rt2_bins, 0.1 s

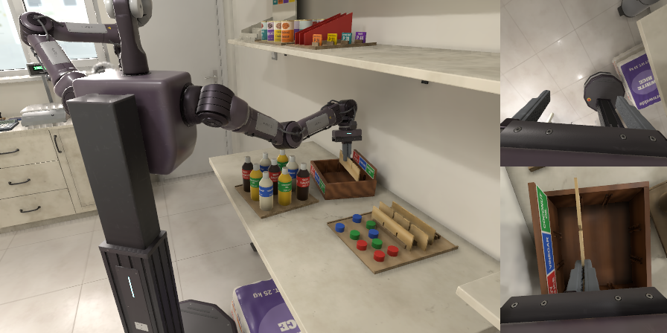R 517 -617 109, -23 -9 -97, -35 94 0, 3. L 432 298 354, 0 0 -100, 0 -100 0, 110. Base. Camera -744 -556 647, 87 25 -42, 26 -96 -4

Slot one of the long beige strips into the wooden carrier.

0 128 129 127 129 127 128 254 128 128 128 128 128 128 0 128 128 128
